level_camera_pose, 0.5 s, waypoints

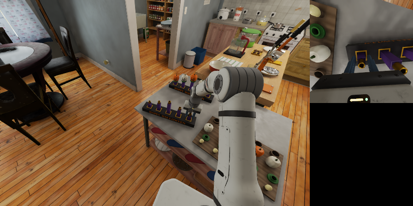R 250 677 547, 0 100 0, -91 0 40, 34. Base. Camera 745, 0 71 71, 100 0 0
R562669387500600500409500540034 B500500500

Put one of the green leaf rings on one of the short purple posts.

R566653381500600500409500540038
